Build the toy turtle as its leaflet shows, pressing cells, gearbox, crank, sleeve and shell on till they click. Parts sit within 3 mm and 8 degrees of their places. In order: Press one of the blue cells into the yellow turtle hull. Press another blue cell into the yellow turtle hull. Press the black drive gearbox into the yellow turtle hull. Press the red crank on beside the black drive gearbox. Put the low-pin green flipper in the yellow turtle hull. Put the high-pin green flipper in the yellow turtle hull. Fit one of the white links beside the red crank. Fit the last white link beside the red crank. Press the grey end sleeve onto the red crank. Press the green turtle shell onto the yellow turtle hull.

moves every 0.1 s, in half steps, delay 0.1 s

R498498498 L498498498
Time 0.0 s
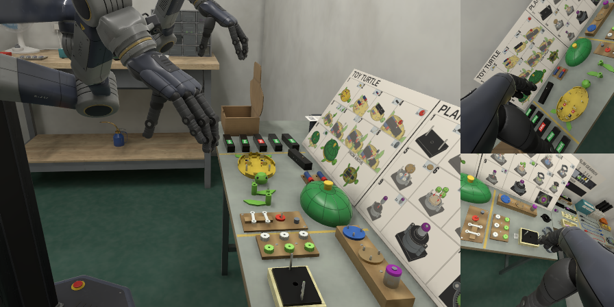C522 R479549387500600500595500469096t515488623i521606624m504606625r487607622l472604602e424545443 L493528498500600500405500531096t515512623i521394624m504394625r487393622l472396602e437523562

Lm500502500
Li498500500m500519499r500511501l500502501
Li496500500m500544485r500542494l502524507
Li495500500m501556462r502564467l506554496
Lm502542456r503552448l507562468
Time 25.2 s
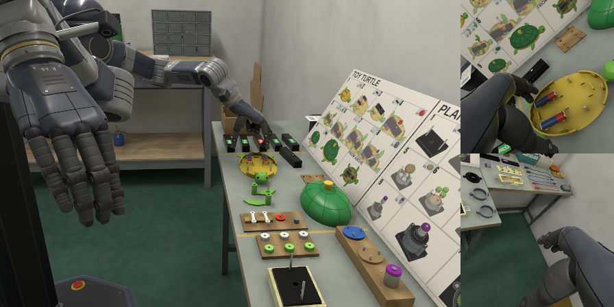C522 R460547339500600500571500429096t515488623i521606624m504606625r487607622l472604602e440540417 L516594496500600500400500493088t515507624i521400626m506407625r490459563l479461558e439552555

Lm500490499r500500502
Lt500501500m500494500
L498496500t500496501i500503501m500504500r500501502
L508488501t500488501i500512501m500513500
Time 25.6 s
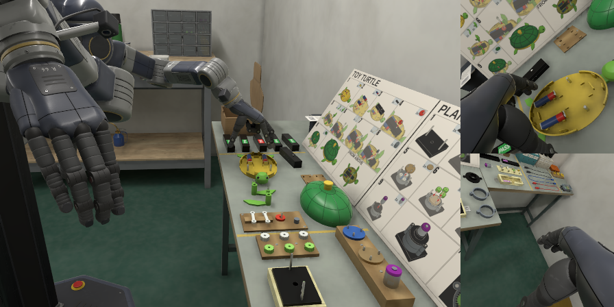C522 R460547339500600500571500429096t515488623i521606624m504606625r487607622l472604602e440540417 L516594496500600500400500493096t515513623i524394624m506394625r490459565l479461559e439552555

L521482504500496500500t500487501m500512500
L543488507500492500500t501487501i500511500m500512500
L566496511500488500500i500510499m500512500
L580502513500486500500t500495499i500512500m500512500e547486469
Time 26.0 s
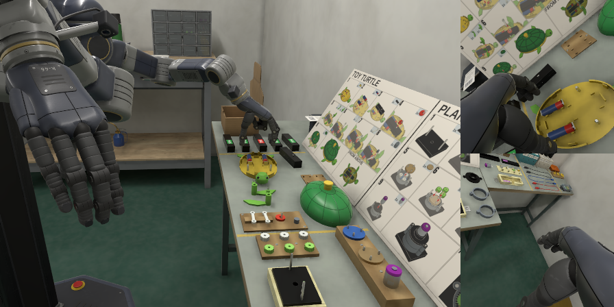C522 R460547339500600500571500429096t515488623i521606624m504606625r487607622l472604602e440540417 L523591498500600500401500489074t515497625i523408625m506410625r490460566l479461559e442551553

L584504513500484498500t500491499i500512500m500512500e550482464
L580502513502486498500t500489500i500513500m500512500
L570500512502488498500t500490500i500510500m500505500
L553500508500490498500t500489500i500505500m500505500
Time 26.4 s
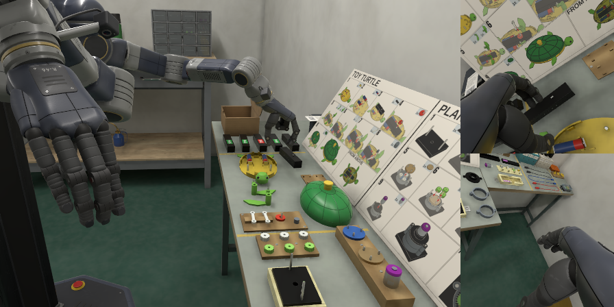C522 R460547339500600500571500429096t515488623i521606624m504606625r487607622l472604602e440540417 L541592501499600500402499479048t515488624i523424625m506425625r490460566l479461559e453548546

L537500506500492498500t500498500
L518498502t501486498i500507499m500510498r500500498l500500499
Lt500497500i500501500m500501500r500501500l500500501
Lt501487498i500507499m500505499r500500499l500500499
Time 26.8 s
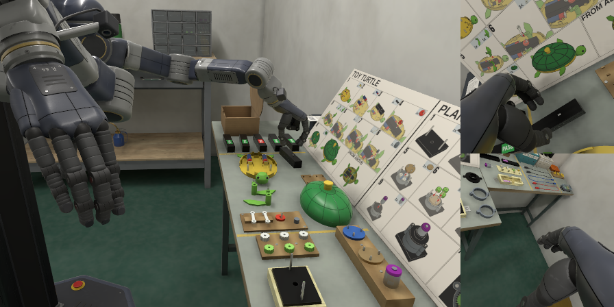C522 R460547339500600500571500429096t515488623i521606624m504606625r487607622l472604602e440540417 L548593502500600500403500474031t516477624i523430625m506432624r490460565l478461559e458547541

L496498500t499503501i500497501m500496501r500500501l500500501
L498500498
L499510492
L498524486i500499500
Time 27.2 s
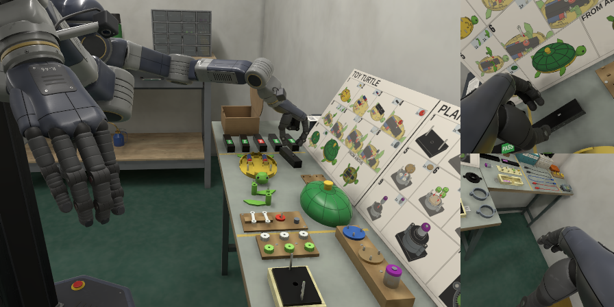C522 R460547339500600500571500429096t515488623i521606624m504606625r487607622l472604602e440539417 L548593502500600500403500474031t515476624i523429626m506430625r490460566l478461560e457547541

L499534488l501500500
L499536490e503512490
L497532492
L498522496
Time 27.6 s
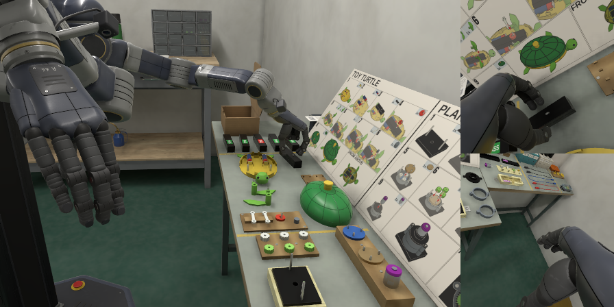C522 R460547339500600500571500429096t515488623i521606624m504606625r487607622l472604602e440539417 L549600500500600500403500474035t515478625i523428626m506429625r490460566l479461560e458550539

L498510498
hold
hold
Lt500495500i500504500m500503500
Lt500494500i500506500m500505500
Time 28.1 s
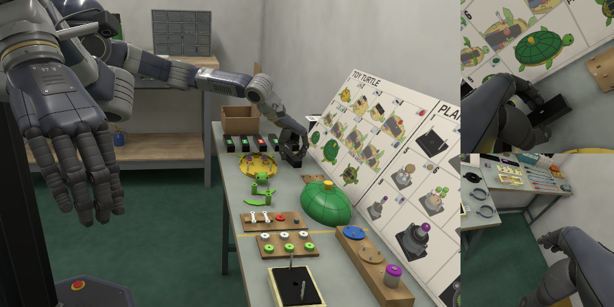C522 R460547339500600500571500429096t515488623i521606624m504606625r487607622l472604602e440539417 L549603499500600500403500474035t515478625i523429626m506429625r490460566l479461560e458551539

Lt500494500i500506500
Lt500494500i500506500m500505500
Lt500495500i500506500m500505500
Lt500500499i500501500m500505500
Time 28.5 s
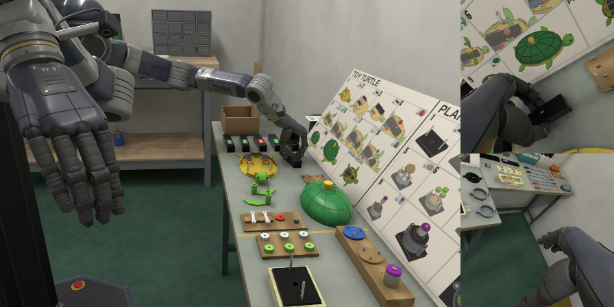C522 R460547339500600500571500429096t515488623i521606624m504606625r487607622l472604602e440539417 L549603499500600500403500474023t515472625i524435626m506434625r490460566l479461560e458551539

Lt500495498i500503499m500501499
Lt501489497i499505498m500502498r500500498l500500498
Lt501484496i499507498m500504498r500500497l500500497
Lm500505498l501500497
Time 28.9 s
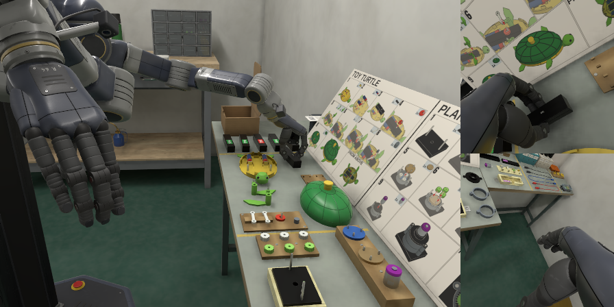C522 R460547339500600500571500429096t515488623i521606624m504606625r487607622l472604602e440540417 L549603499500600500403500474021t515472624i524436626m506435625r490460565l479461559e458551539

Lm500506498r500500497l501500497
Lr500500497
Lt502487497i499508498l500500498
Lr500500497l500500498
hold
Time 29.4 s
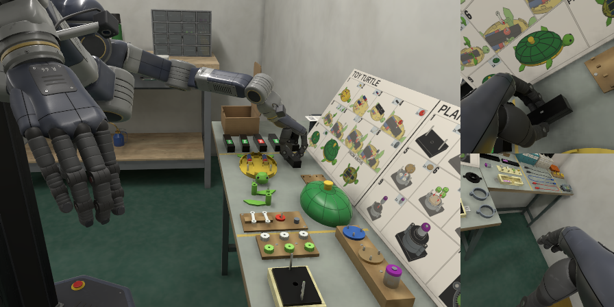C522 R460547339500600500571500429096t515488623i521606624m504606625r487607622l472604602e440539417 L548603499500600500403500474020t514471624i524436626m507435625r490460561l479461555e458551539

Lr500499497l500499498
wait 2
Lr499499498l500499499
L498496498
hold
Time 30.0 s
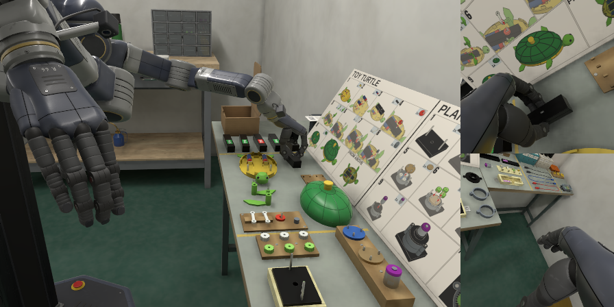C522 R460547339500600500571500429096t515488623i521606624m504606625r487607622l472604602e440539417 L548603499500600500403500474020t515471625i524436626m507435625r490459557l479460552e458551539

Lt503486496r500498499l500499499
hold
L496488498
L494466499
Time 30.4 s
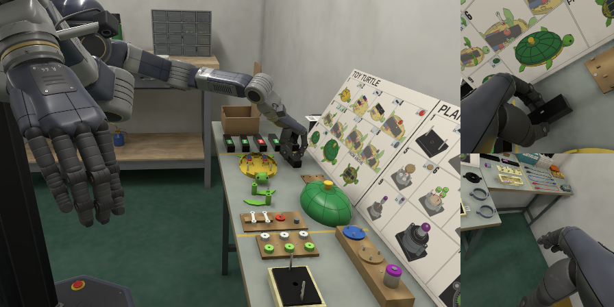C522 R460547339500600500571500429096t515488623i521606624m504606625r487607622l472604602e440539417 L549603499500600500403500474020t515471624i524436626m507435625r490457556l478458551e458551539

L483448494500502500500
L464438482498506500500e494478519
L442446470498510498500e485484526
L423470460496516498500e473502529
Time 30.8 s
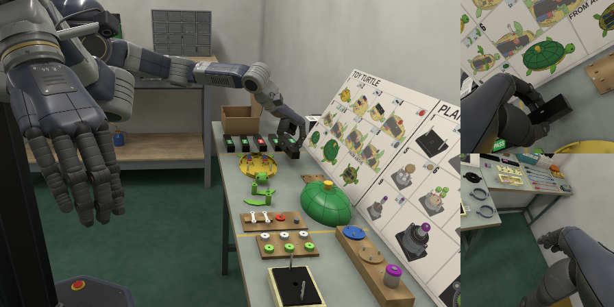C522 R460547339500600500571500429096t515488623i521606624m504606625r487607622l472604602e440539417 L545594498500600499403500476020t516471624i524436626m507435625r490457556l478458551e457548541

L413494458494520501500e467518528
L415506457494520501500e466522524
L429514464496516500500
L455524477
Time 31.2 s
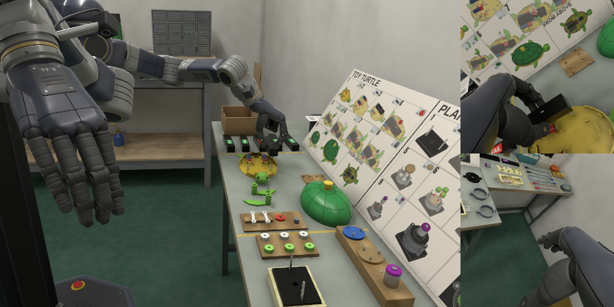C522 R460547339500600500571500430096t515488623i521606624m504606625r487607622l472604602e440540417 L528591489501600496401501489020t516471624i524436626m507435625r490457556l478458551e450550548

L476528487498504502500
hold
L496502498
hold
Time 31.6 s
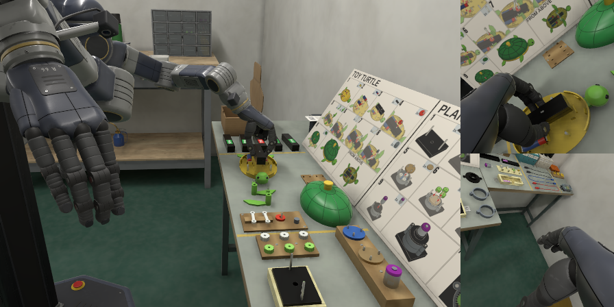C522 R460547339500600500571500429096t515488623i521606624m504606625r487607622l472604602e440540417 L522595485500600494400500493020t516471624i524436626m507435625r490457556l478458551e447554549

hold
L500506500496502504500
L504514500491504509500t501487496
L504514502493502507500
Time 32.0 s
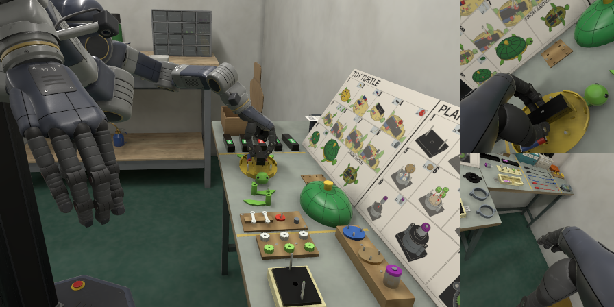C522 R460547339500600500571500429096t515488623i521606624m504606625r487607622l472604602e440540417 L522596485498600492400497494020t516471624i524436626m507435625r490457556l478458551e446554549

L500510502496500504500
L498508500
L496506498
L496504500
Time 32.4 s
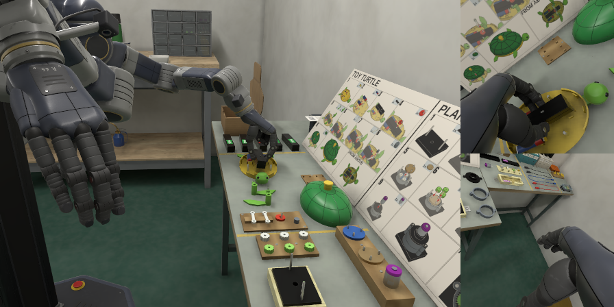C522 R460547339500600500571500429096t515488623i521606624m504606625r487607622l472604602e440540417 L522599486494599490400494495020t515471624i524436626m507435625r490457556l478458551e446555548

L496502504502500500500
L496502502508500501500
L498502496512502501500
L497502494512502499500
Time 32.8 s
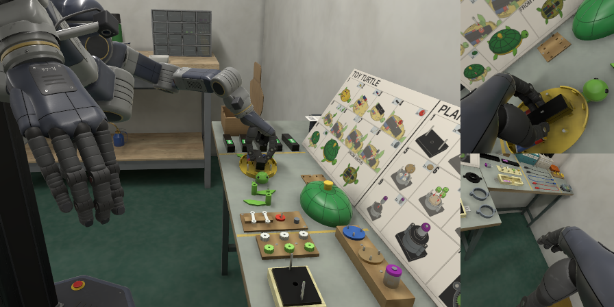C522 R460547339500600500571500429096t515488623i521606624m504606625r487607622l472604602e440540417 L522600486494600493400493495020t515471624i524436626m507435625r490457556l478458551e446556548

L497502494510500499500
L500502496e513488494
L502500498502500500500e510490497
hold
